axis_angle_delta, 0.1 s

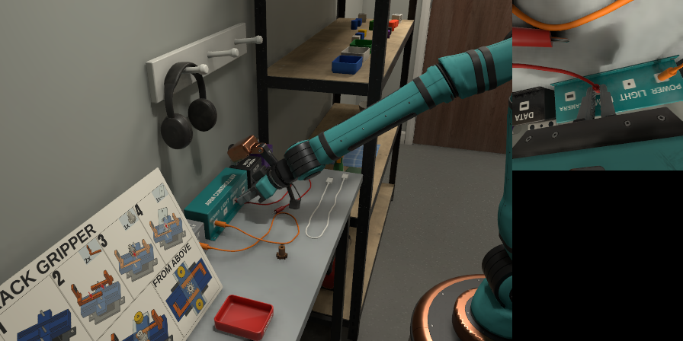R 752 247 42, 76 12 -64, -15 99 1, 10. Camera 157 1160 682, 46 -76 -45, -86 -50 -3

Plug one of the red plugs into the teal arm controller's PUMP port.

position: 1.0 0.1 0.0; rotation: -0.45 -0.48 -0.75 0.4; gripper: 0.0
